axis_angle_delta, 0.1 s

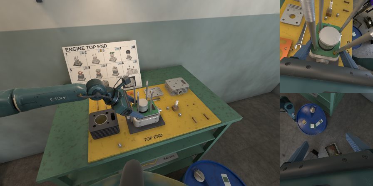R 300 -707 183, 14 24 -96, 86 -51 0, 110. L 477 -10 99, 18 -68 -71, -97 -24 -1, 81. Base. Head -3 41. Camera 113 -4 510, 75 -4 -66, -5 -100 0

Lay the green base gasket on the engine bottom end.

right position: 0.0 0.0 0.0
left position: 0.0 0.0 -0.1; gripper: 9.8
base: 0.0 0.0 0.0
head: -0.1 0.0
